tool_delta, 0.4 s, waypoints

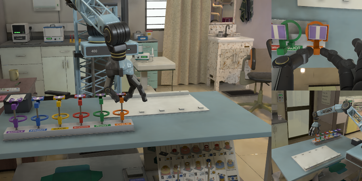R -64 378 1252, 3 98 18, 99 -6 16, 14, tips 0 -20 175, 30 94 176, 0 17 178, -30 94 176. Base. Camera 524, 0 27 96, 100 1 0

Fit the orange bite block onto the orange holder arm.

R503500484500500500516t500492500i500518490m500508500r500519490
